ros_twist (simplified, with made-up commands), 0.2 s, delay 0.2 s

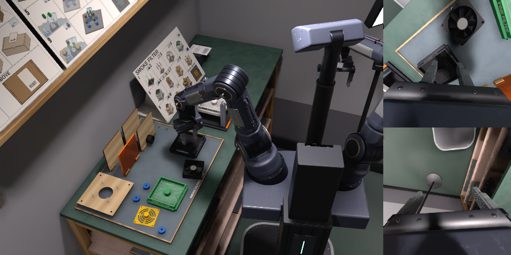R 361 -105 274, 0 0 -100, 0 100 0, 110. L 145 470 110, 0 0 -100, -58 82 0, 43. Base. Camera -1021 200 1345, 70 15 -70, 15 -99 -7

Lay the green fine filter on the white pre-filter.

right_twist: {linear: {x: 0.000, y: 0.000, z: 0.000}, angular: {x: 0.00, y: 0.00, z: 0.00}}
right_gripper: {position: 0.110}
left_twist: {linear: {x: -0.213, y: 0.052, z: -0.022}, angular: {x: 0.00, y: 0.01, z: 0.67}}
left_gripper: {position: 0.046}
cmd_vel: {linear: {x: 0.000, y: 0.000}, angular: {z: 0.00}}
